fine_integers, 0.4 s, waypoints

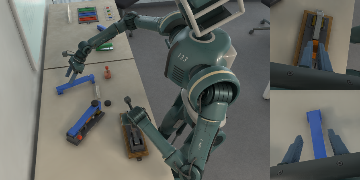R 614 -356 885, 55 17 -82, 30 -96 0, 55. L 315 25 894, 0 -57 -82, -100 -1 1, 11. Base. Camera 449 821 1860, -13 -71 -69, -98 18 0
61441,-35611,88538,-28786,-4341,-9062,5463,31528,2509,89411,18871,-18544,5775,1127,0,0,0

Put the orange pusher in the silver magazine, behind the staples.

61436,-35600,88514,-28785,-4341,-9063,5463,31476,2238,88576,18873,-18505,5673,49,-12,-6,0
